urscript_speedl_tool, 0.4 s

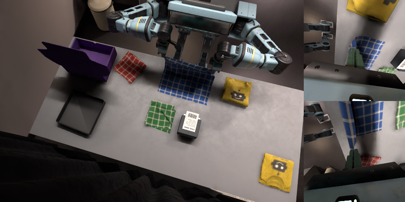R 24 1169 665, -3 99 -10, -27 -11 -96, 1. L 329 1211 572, -3 100 -10, -28 -10 -96, 3. Base. Camera 2142, -4 95 30, 100 4 0

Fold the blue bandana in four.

speedl(in_tool([0.001, -0.004, 0.005, 0.03, 0.00, 0.00]), a=5) # right
rq_move(254) # right
speedl(in_tool([0.000, -0.003, 0.003, 0.03, 0.00, 0.00]), a=5) # left
rq_move(242) # left
set_base([0.000, 0.000, 0.000])
